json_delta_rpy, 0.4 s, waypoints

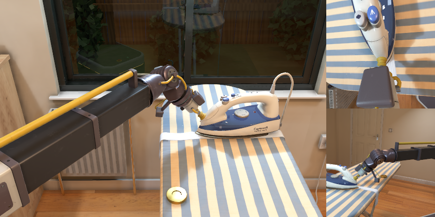R 958 56 913, 53 -37 -76, -58 -81 0, 40. Camera 262 -468 1491, 60 60 -53, 71 -71 -1

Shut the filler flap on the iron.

{"arm": {"position": {"x": -9.2, "y": 3.3, "z": 10.8}, "rotation": {"roll": 0.7, "pitch": 1.4, "yaw": 0.0}}}
